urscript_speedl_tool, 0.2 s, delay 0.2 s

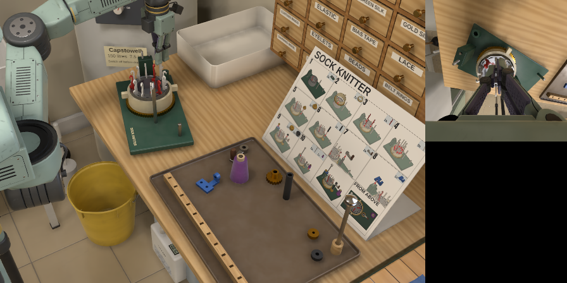R -138 851 1276, 0 100 0, 70 0 -72, 3. Base. Camera 1016, 1 68 73, 100 -2 0

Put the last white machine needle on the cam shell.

speedl(in_tool([0.000, 0.000, 0.003, 0.00, 0.00, 0.00]), a=5)
rq_move(255)
set_base([0.000, 0.000, 0.00])
